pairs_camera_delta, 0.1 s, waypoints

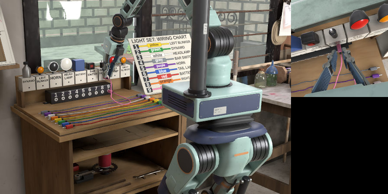R -176 -114 1955, -28 78 57, 79 -15 59, 19. Camera 530, 1 -97 -26

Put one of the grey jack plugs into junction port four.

position x=-10 y=-8 z=-56 rotation rx=+0.3 ry=-11.7 rz=-3.0
